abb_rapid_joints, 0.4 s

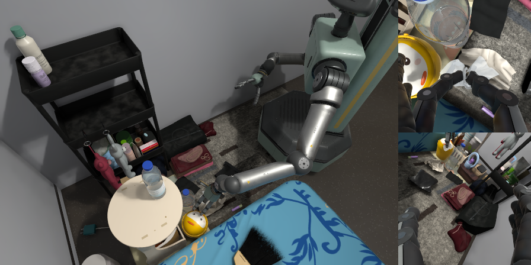R joints -12 28 -17 131 -47 -19 79, 391 18 368, 41 85 -34, 77 -12 63, 126, tips 0 -75 145, 23 74 147, 0 74 147, -23 74 147. L joints 11 57 -2 61 -64 -21 128, 501 624 181, 34 -3 -94, -27 -96 -6, 0, tips 0 10 146, 23 -84 142, 0 -7 148, -23 -84 142. Torso joints 179. Camera 398 1082 1352, 16 -58 -80, -97 -24 -2
T_ROB_R: MoveAbsJ [-12.2,27.9,-16.8,131.5,-46.8,-19.0,79.4], vmax, fine, tool0;
T_ROB_R: g_MoveTo 126.1;
T_ROB_R: Set_thumb [0.0,-75.3,145.1];
T_ROB_R: Set_index [23.0,73.6,146.7];
T_ROB_R: Set_middle [0.0,73.6,146.7];
T_ROB_R: Set_ring [-23.0,73.6,146.7];
T_ROB_L: MoveAbsJ [11.1,56.6,-2.2,60.9,-63.7,-21.3,127.9], vmax, fine, tool0;
T_ROB_L: g_MoveTo 0.0;
T_ROB_L: Set_thumb [0.0,9.6,146.1];
T_ROB_L: Set_index [23.0,-84.3,142.2];
T_ROB_L: Set_middle [0.0,-7.5,148.5];
T_ROB_L: Set_ring [-23.0,-84.0,142.2];
Set_torso [179.5];

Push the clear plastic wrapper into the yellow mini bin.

T_ROB_L: MoveAbsJ [15.3,55.6,-4.8,54.2,-62.3,-20.5,123.2], vmax, fine, tool0;
T_ROB_L: Set_thumb [0.0,0.4,142.3];
T_ROB_L: Set_index [23.0,-83.9,142.2];
T_ROB_L: Set_middle [0.0,6.3,142.4];
T_ROB_L: Set_ring [-23.0,-83.4,142.4];
